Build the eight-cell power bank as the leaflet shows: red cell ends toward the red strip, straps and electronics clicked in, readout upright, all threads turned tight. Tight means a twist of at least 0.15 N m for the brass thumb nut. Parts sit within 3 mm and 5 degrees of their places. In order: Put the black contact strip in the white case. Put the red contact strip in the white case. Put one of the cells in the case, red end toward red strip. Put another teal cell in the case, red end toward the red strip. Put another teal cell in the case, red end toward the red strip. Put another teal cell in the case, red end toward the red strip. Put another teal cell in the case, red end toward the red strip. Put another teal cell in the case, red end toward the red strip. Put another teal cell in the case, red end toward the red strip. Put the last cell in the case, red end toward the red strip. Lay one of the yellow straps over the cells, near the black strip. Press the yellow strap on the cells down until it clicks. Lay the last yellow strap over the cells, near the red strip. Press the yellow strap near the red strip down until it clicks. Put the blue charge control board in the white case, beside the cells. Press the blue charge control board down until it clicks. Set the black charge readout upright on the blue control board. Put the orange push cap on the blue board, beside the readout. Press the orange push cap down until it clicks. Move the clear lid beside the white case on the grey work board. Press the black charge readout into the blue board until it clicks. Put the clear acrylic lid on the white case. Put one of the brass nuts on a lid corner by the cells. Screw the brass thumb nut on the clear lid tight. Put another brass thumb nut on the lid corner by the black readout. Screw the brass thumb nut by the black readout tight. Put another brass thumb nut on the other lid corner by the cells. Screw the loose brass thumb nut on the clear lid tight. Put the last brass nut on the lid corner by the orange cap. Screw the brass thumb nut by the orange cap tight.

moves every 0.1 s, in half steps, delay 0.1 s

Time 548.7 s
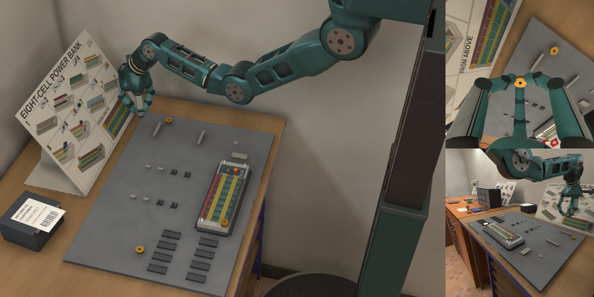C543 R437787596500600500596500473016t500484652i515509652m486508652e511736559

R500474500e502460500
hold
hold
hold
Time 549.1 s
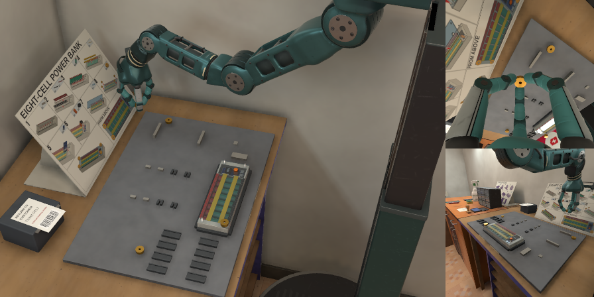C543 R437783596500600500596500473016t500484652i515509652m486508652e511728559

hold
hold
R509508493500462500500
R518516487500426500500
R523522484500410500500
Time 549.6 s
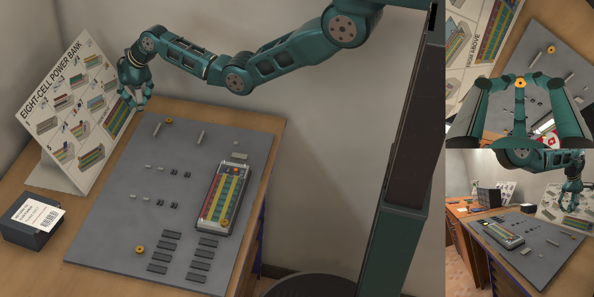C543 R437783596500600500598500483016t500484652i515509652m486508652e511729559

R521522483500408500500t500509496i489493494m510494494
R519522483498408500500t500510495i487492493m512493493
R519522483498408500500i487492493m512492493
R519522483500408500500i487492493
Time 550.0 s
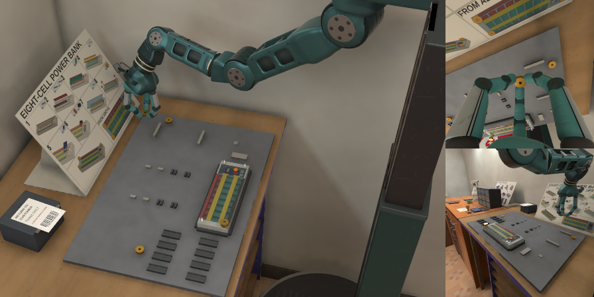C543 R442788592501600500589499546016t500485652i515509652m486508651e512727564

R521520483500410500500i486492493
R528514480500410500500
R532508477498408502500
R537504474498408500500
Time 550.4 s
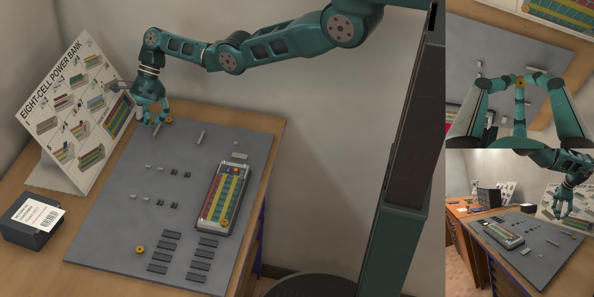C543 R447792588500600501542499591015t500485652i515509652m486508651e507719568

R537500474500408500500
R535500475500408500500
R528498478500410500500
R521498481500410498500
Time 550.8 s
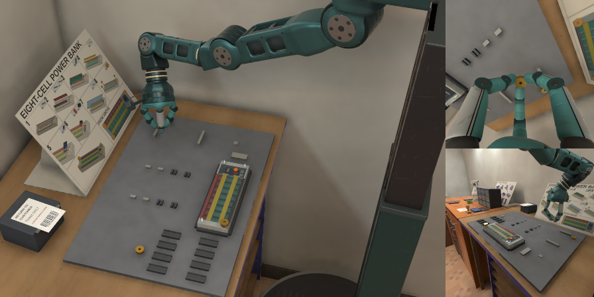C543 R454793583499600500477500597015t500485652i515509652m486508651e503715567

R515500486502408500500
R506498489502408500500
R502498490502410500500
R497496493500410500500
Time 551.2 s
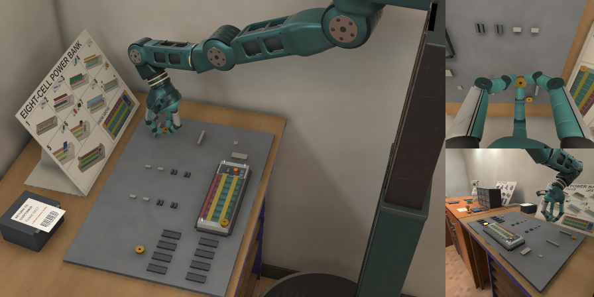C543 R457793580499600501422499563015t500485652i515509652m486508651e499712563

R497500493500408498500
R490500496500408498500
R486500500500410498500
R481500503500410500500
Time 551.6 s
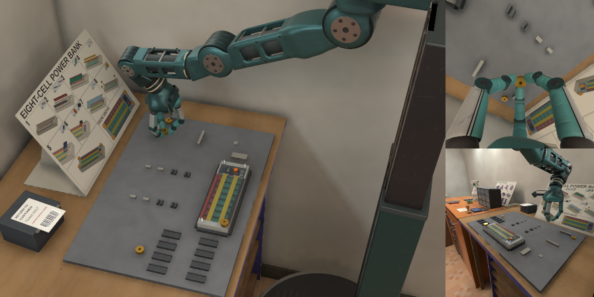C543 R456793579499600500400499502015t500485652i515509652m486508651e497713556

R484502501500408500500
R490500496500408500500
R499500494502410500500i486491492m511493494
R508502489502410500500
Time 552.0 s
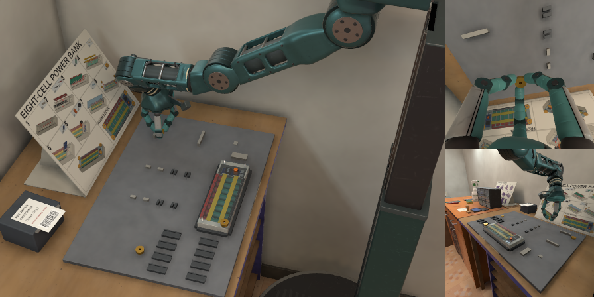C543 R453793580500600499420499440015t500485652i515509652m486508651e501722549

R512504488500408500500
R514506488500408500500
R514508488500408500500
R514510488500410500500
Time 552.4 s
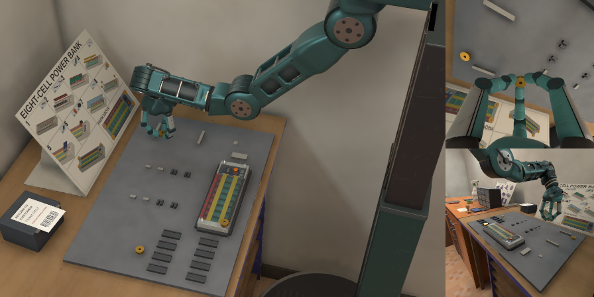C543 R455794577500600500474500404015t500485652i515509652m486508651e514737543

R514510488500408500500
R514512488500408500500
R516512491500410502500
R514510490500410502500
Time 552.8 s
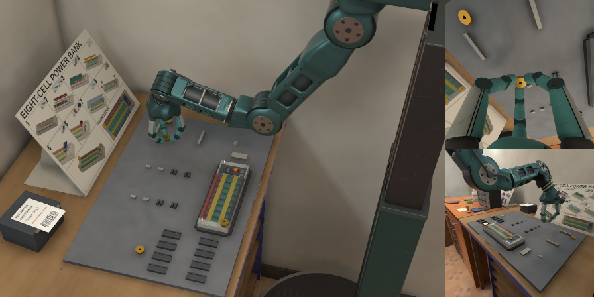C543 R458796575501600500539500408015t500485652i515509652m486508651e527746540

R514510490500416500500
R507506493502446500500
hold
R500500500t500508496i488492493m509495495
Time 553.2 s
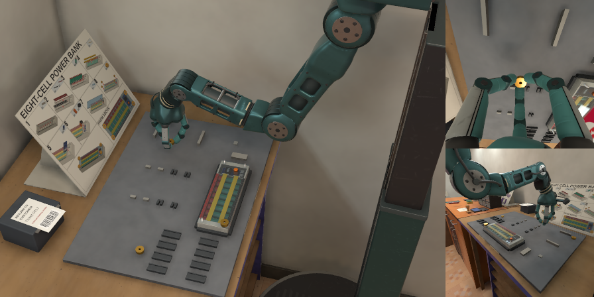C543 R460798573500600500581500442015t500485652i515509652m486508651e536750539

R500500500498500500500t500506497i490493495m507496497
Ri490493495
R500500502500500500500i490493495
Ri491493495
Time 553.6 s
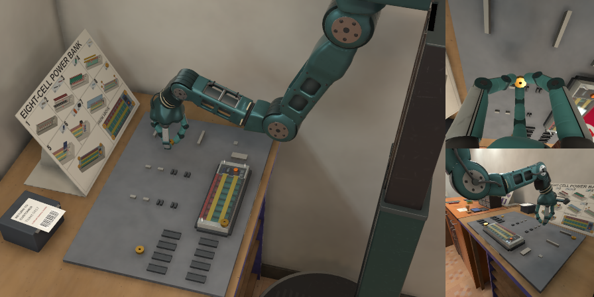C543 R460798573500600500582500443016t500485652i515509652m486508652e536750539

Ri491493495 B499500500
Ri491493495 B491500500
Ri491493495 B478500500
Ri491493495 B462500500
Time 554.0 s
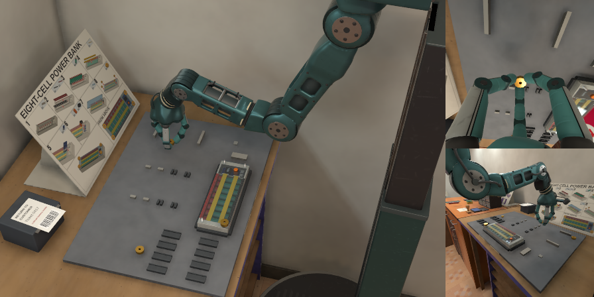C543 R460798573500600500582500443016t500485652i515509652m486508652e537750539

Ri491493495 B450500500
Ri491493495 B443500500
Ri491493495 B442500500
Ri491493495 B445500500
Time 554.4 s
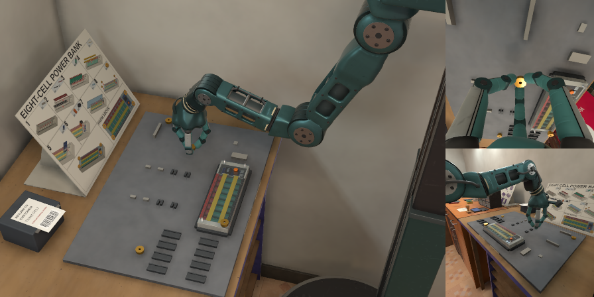C543 R479798567500600500582500443016t500485652i515509652m486508652e555750533

Ri491493495 B455500500
Ri491493495 B468500500
Ri491493495 B484500500
Ri491493495
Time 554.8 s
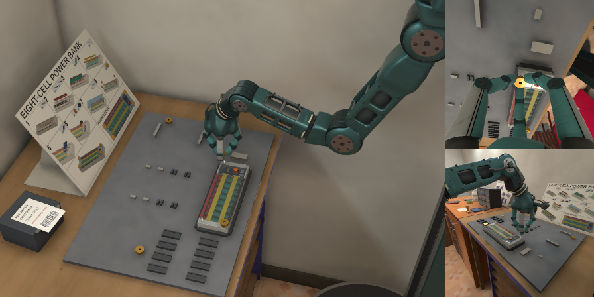C543 R498797560499600500582501443016t500485652i515509652m486508652e573750527

Ri491493495
Ri491493495
R500500500i491493495
Ri491493495
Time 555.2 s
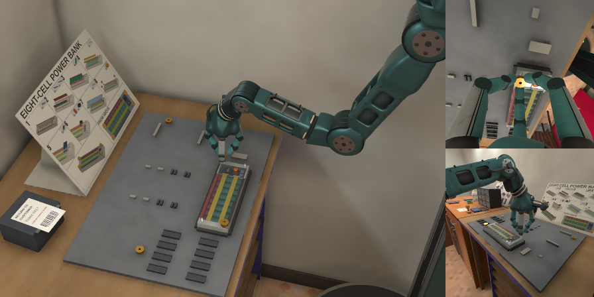C543 R498798560500600500582500443016t500485652i515509652m486508652e574750527

Ri491493495
Ri491493495
Ri491493495
Ri491493495
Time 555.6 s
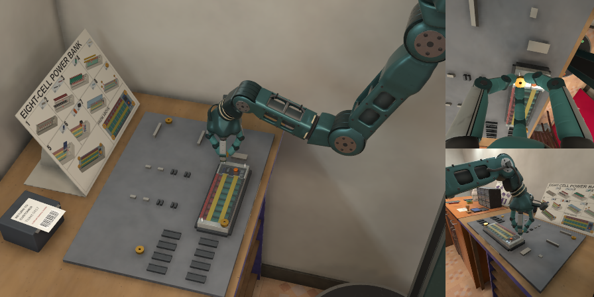C543 R499798560500600500582500443016t500485652i515509652m486508652e574750527

Ri491493495
Ri491493495
R502504500i491493495
R500508500i491493495
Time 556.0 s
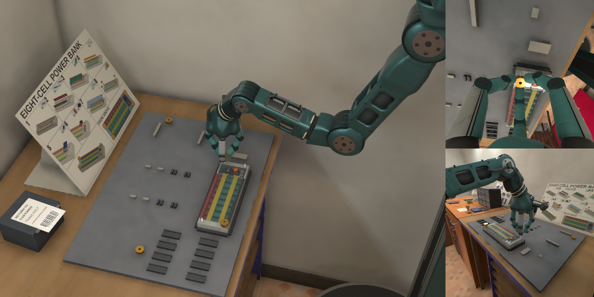C543 R499798560500600500582500443016t500485652i515509652m486508652e574750527

R500508500i491493495m508495496
Ri491493495
R500502500i491493495
Ri491493495
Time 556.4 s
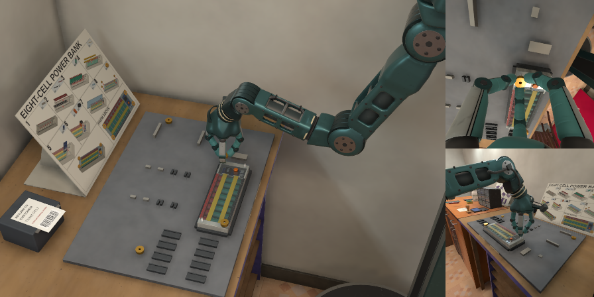C543 R499799560500600500582500443016t500485652i515509652m486508652e574750527

Ri491493495
Ri491493495
R500500500i491493495
Ri491493495
R500502500i491493495
R500506500i491493495
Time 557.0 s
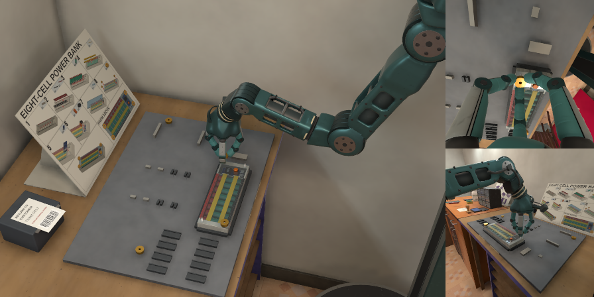C543 R499799560500600500582500443016t500485652i515509652m486508652e574750527

R502512500i491493495
R502512500i491493495
R500508500i491493495
Ri491493495
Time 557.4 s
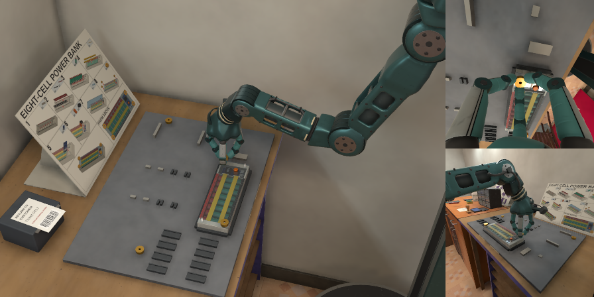C543 R499801560500600500582500443016t500485652i515509652m486508652e575750526

Ri491493495
Ri491493495
R500500500i491493495
Ri491493495
R500502500500502500500i491493495
R500504500500506500500i491493495
